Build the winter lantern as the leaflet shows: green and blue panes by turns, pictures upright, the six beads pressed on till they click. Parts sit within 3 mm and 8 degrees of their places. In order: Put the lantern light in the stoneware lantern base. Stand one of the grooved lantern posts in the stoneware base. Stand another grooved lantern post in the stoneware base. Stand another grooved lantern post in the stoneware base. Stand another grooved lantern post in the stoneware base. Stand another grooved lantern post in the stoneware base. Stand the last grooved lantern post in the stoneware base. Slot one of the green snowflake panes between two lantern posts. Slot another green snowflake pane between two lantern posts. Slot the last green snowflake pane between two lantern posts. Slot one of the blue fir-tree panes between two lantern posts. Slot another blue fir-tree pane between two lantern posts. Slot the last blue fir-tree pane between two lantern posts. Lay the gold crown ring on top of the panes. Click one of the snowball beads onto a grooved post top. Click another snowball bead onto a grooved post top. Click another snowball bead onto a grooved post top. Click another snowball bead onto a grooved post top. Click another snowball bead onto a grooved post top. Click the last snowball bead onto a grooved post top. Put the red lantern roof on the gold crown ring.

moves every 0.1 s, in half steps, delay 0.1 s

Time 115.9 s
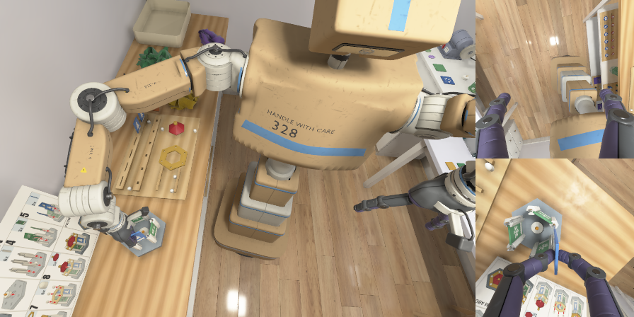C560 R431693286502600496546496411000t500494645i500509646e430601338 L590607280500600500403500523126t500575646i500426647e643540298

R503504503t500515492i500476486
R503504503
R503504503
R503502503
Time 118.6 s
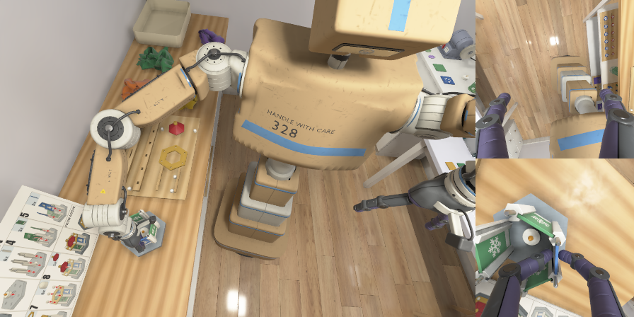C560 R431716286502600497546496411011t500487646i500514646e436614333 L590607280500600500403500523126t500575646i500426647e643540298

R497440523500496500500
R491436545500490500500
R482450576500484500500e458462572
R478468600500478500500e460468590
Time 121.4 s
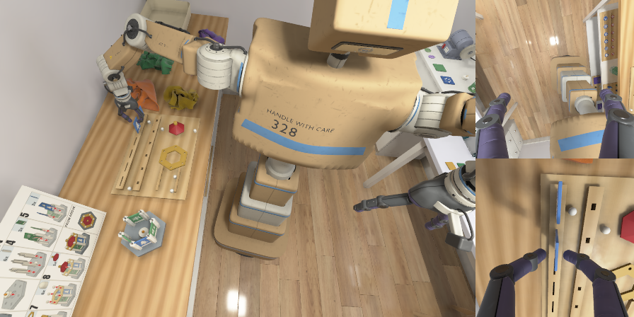C560 R396717420500600499600500494024t500479646i500520646e438609419 L590607280500600500403500523126t500575646i500426647e643540297

Re500504497
hold
hold
Rt500505500i500496500
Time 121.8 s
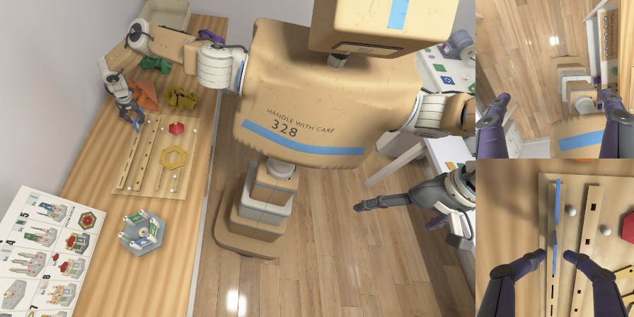C560 R396718420500600500600500494024t500479646i500520646e438611419 L590607280500600500403500523126t500575646i500426647e643540297

hold
Rt500505500
Rt500505500i500496500
Rt500504500i500496500
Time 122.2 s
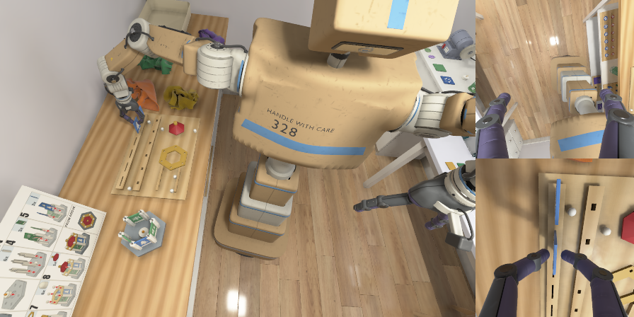C560 R396718420500600500600500494014t500486646i500516646e438611419 L590607280500600500403500523126t500575646i500426647e643540297

Rt500505500i500496500
Rt500505500i500496500
Rt500505500i500496500
Rt500505500i500496500
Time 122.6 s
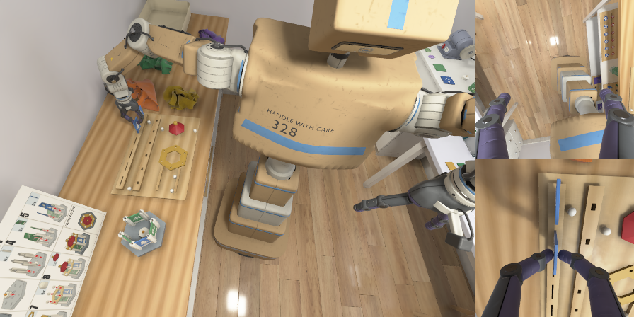C560 R396718420500600500600500494004t500491646i500512646e438611419 L590607280500600500403500523126t500575646i500426647e643540297

Ri500496500
Rt500503498i500495498
Rt500509495i500485493
Rt500515491i500477487
Rt500515491i500477487
R503494500t500515492i500477488
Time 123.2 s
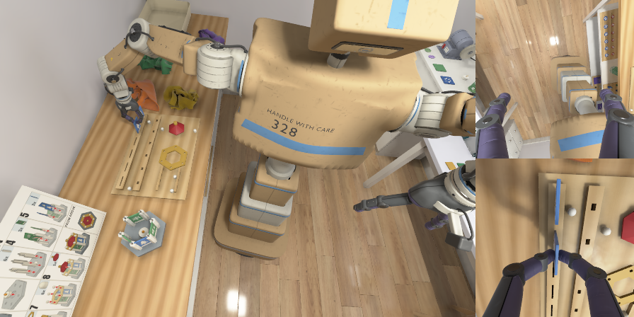C560 R396718420500600500600500494000t500494645i500509646e438611419 L590607280500600500403500523126t500575646i500426647e643540297

R503476500
R503454497
R506434486
R510426468
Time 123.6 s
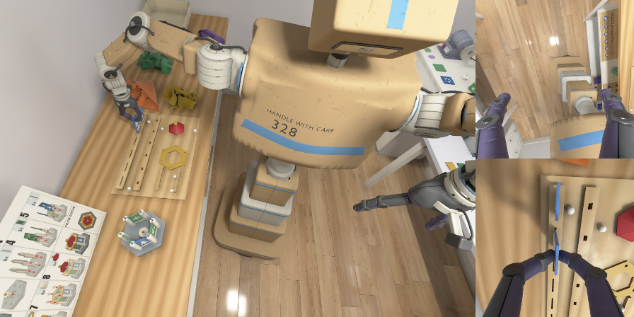C560 R396712419500600500600500494000t500494645i500509646e438607421 L590607280500600500403500523126t500575646i500426647e643540297

R512432435
R516444405
R519460388e485496484
R521474384
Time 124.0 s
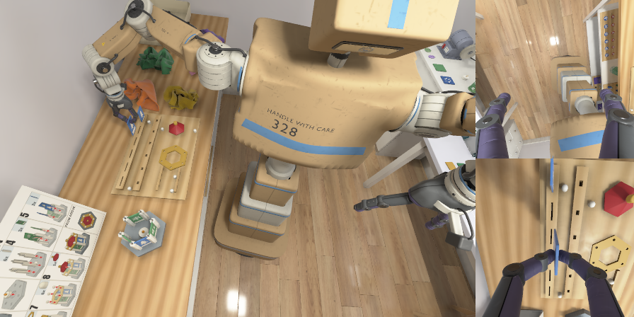C560 R399698400500600501600500494000t500494645i500509646e439598422 L590607280500600500403500523126t500575646i500426647e642540297

R520478380
R518482384
R520482383
R521482381
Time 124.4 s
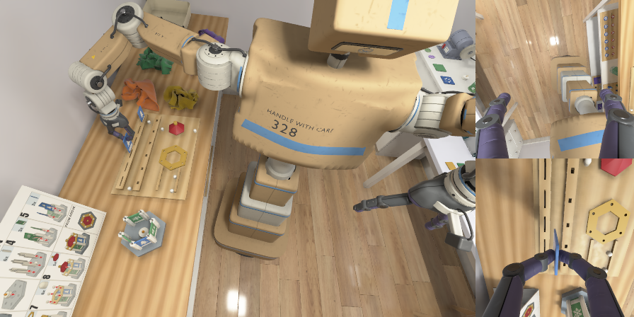C560 R402695377500600500600500494000t500494645i500509646e433599415 L590607280500600500403500523126t500575646i500426647e642540297

R521482384
R521482384
R521482384
R520482383
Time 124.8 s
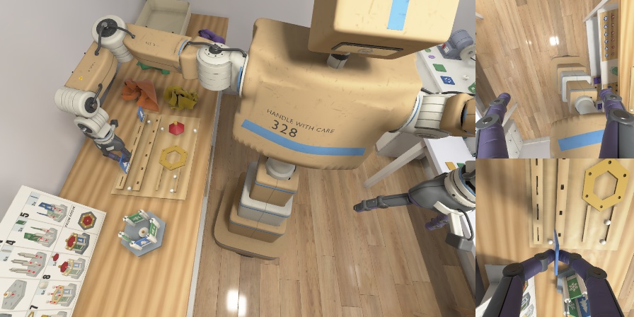C560 R406692351500600501600500494000t500494645i500509646e424599398 L590607280500600500403500523126t500575646i500426647e643540297

R520482383
R521482384e491492391
R521482384499498501500e500490388
R519484386e511490388
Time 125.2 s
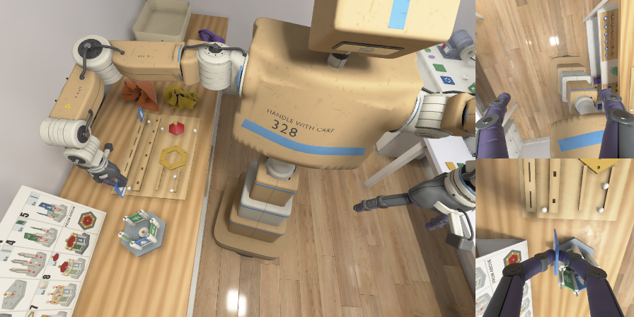C560 R410688324500600500600500494000t500494645i500509646e421598375 L590607280500600500403500523126t500575646i500426647e643539297

R518488396
R518492401
R515502427
R510508456
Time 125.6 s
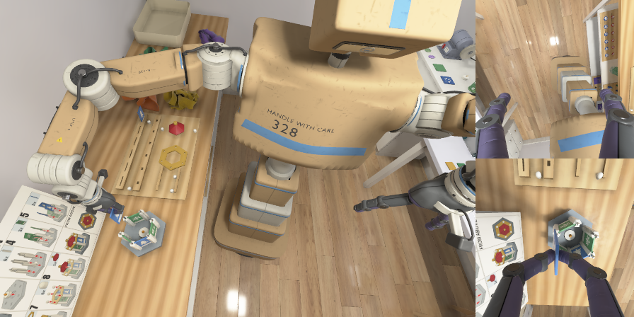C560 R413687301500600500600500494000t500494645i500509646e424597351 L590607280500600500403500523126t500575646i500426647e643539297

R506506480
hold
R503496503
hold
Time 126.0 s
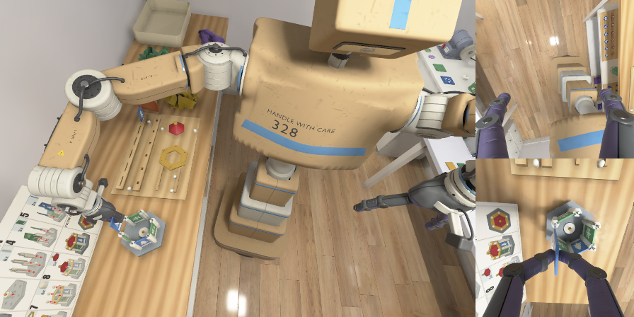C560 R414689297500600500600500494000t500494645i500509646e427598345 L590607280500600500403500523126t500575646i500426647e643539297

hold
R500500503501500496500
R497504506500500492500
R499506504500500494500
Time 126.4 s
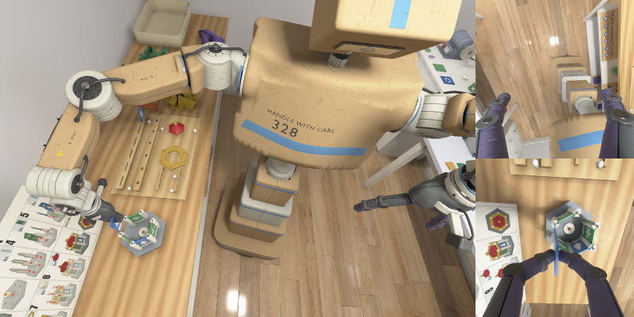C560 R413689297502600501600498494000t500494645i500509646e427599344 L590607280500600500403500523126t500575646i500426647e643539297

R500506503
R503506503
R506508503
R504506501
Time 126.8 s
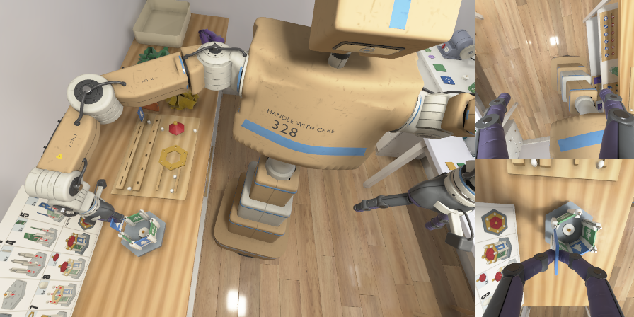C560 R413692297504600501600496494000t500494645i500509646e427600343 L590607280500600500403500523126t500575646i500426647e643539297

R501506501
R503506503
R503504503
R503504503
